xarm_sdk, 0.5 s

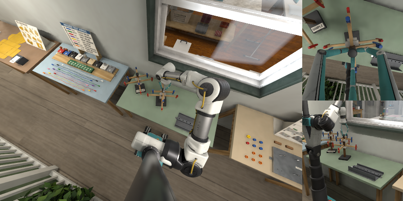R 520 92 314, 0 0 -100, -30 -95 1, 28, tips 0 -22 198, 17 11 199, -16 10 198. Base. Camera 37 18 1180, 35 15 -92, 39 -92 0
arm.set_servo_cartesian([520.2, 92.3, 314.0, 179.7, 0.2, -17.7])
arm.set_gripper_position(136)
arm.move_thumb(0.0, -21.6, 198.2)
arm.move_index(17.4, 10.8, 198.9)
arm.move_middle(-16.1, 10.0, 198.4)
base.move(0.0, 0.0, 0.0)

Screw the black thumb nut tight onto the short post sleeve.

arm.set_servo_cartesian([521.4, 94.8, 314.2, 179.8, 0.2, -12.9])
arm.set_gripper_position(150)
arm.move_thumb(0.0, -22.8, 198.4)
arm.move_index(18.4, 11.1, 198.9)
arm.move_middle(-17.5, 10.3, 198.4)
base.move(0.1, 0.0, 0.0)
